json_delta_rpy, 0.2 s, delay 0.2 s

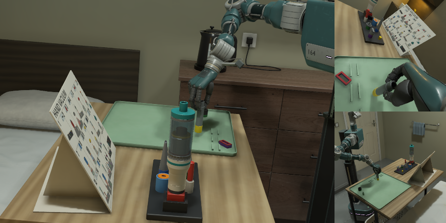R 366 -262 118, 0 0 -100, 97 25 0, 18, tips 15 29 125, 24 63 126, 6 62 125, -9 40 58, -21 40 52. Base. Camera 1275 1102 615, -47 -83 -31, -88 47 7

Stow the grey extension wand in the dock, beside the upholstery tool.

{"arm": {"position": {"x": 35.4, "y": 29.5, "z": 9.1}, "grip": 0.04, "ring": {"ring_x": -0.9, "ring_y": 0.7, "ring_z": -0.7}, "little": {"little_x": -0.6, "little_y": 1.7, "little_z": -1.4}}}
